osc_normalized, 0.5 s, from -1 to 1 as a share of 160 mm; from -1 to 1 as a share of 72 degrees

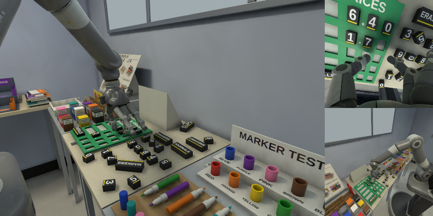R 532 256 915, 1 -7 -100, 13 -99 8, 47, tips 0 -36 176, 30 124 157, 0 34 178, -30 125 157. Base. Camera 152 -437 1253, 64 70 -32, 73 -68 -3

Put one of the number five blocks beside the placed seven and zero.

[0.378, -0.657, 0.000, 0.001, 0.004, -0.582, 0.39, 0.000, 0.000, 0.000, 0.000, 0.000, 0.000, 0.000, 0.000, 0.000, 0.000, 0.000, 0.000, 0.000, 0.000, 0.000]
